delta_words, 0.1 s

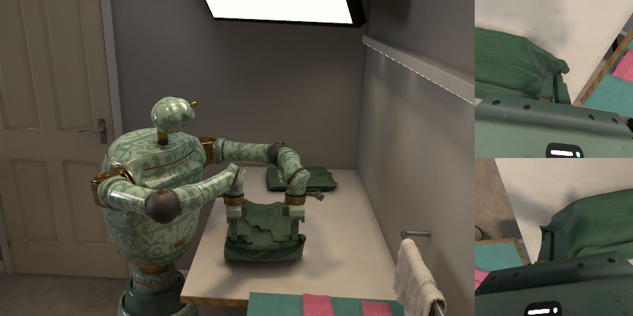R -18 741 1332, 0 100 -3, -2 3 100, 5. L 185 742 1333, 1 100 -2, 1 -2 -100, 6. Base. Camera 1708, 0 33 94, 100 1 0

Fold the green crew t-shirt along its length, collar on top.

R up 29 away 25 tipnear 1 cw 1 open 2 L right 1 up 30 away 24 cw 1 open 1
